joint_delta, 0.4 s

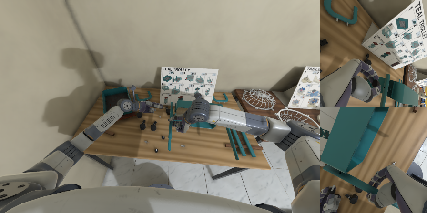R joints 62 41 -80 121 -120 73 1, 463 -34 161, 27 79 -55, -3 -56 -83, 16, tips 16 31 124, 23 62 126, 6 62 125, -10 43 56, -22 42 51. L joints 29 33 -39 93 77 -46 85, 573 39 159, -4 -99 -11, -71 -5 70, 14, tips 16 -30 124, 24 -60 125, 6 -60 126, -10 -43 56, -22 -42 51. Torso joints 690. Base. Head 5 49. Camera 128 6 678, 65 5 -76, 8 -100 0

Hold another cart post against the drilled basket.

R500509495516472508512485t501511497i500495498m500494498r500499500l501499501 L500500500500500500500486t500490497i499503499m500505498r500501500l501501500 B500500500 E500500
